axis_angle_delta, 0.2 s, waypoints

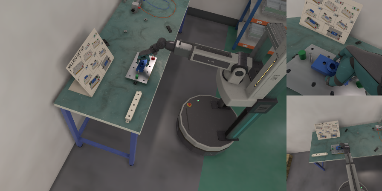R 733 -126 64, 11 32 -94, 94 -33 0, 33, tips 15 9 122, 15 82 123, 7 33 71, -8 29 65, -17 31 57. Base. Camera 832 1075 1415, -7 -55 -83, -100 1 7

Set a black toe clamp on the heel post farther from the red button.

position: 0.1 0.0 1.0; gripper: 4.0; thumb: 0.0 -0.3 -0.1; index: 0.0 0.5 -0.1; middle: 0.0 0.2 1.1; ring: -0.1 0.1 0.5; little: 0.0 0.0 0.6
base: 0.0 0.0 0.0
